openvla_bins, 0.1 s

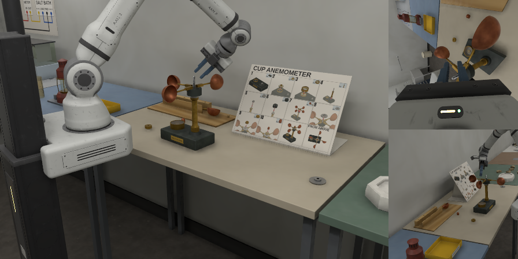R 23 -215 1513, -61 52 59, 69 72 6, 20. Base. Camera 594, -2 -94 -34

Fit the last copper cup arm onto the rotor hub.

127 130 149 120 115 101 46 128 128 128
